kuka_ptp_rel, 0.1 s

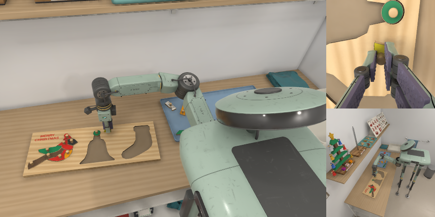R joints 4 106 -84 95 -73 95 11, 586 372 70, 0 -1 -100, 99 -14 0, 11. Torso joints 505. Base. Camera -183 368 976, 66 -22 -72, -26 -96 6

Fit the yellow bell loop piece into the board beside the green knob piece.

PTP_REL {A1 -2.41, A2 -0.23, A3 -0.63, A4 -2.10, A5 -0.45, A6 0.00, A7 -1.50}
GRIP(7.5)
